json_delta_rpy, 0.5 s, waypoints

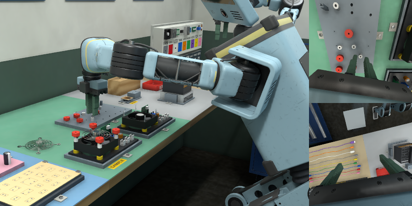R 376 -480 273, 0 0 -100, 0 100 0, 110. L 597 278 49, 0 0 -100, -98 21 0, 21. Base. Camera -185 1335 470, 43 -86 -28, -89 -46 4

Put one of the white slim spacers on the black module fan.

{"right": {"position": {"x": -0.1, "y": -0.1, "z": -0.1}}, "left": {"position": {"x": 0.0, "y": -0.1, "z": -19.9}, "rotation": {"roll": 0.0, "pitch": 0.0, "yaw": -0.2}}}
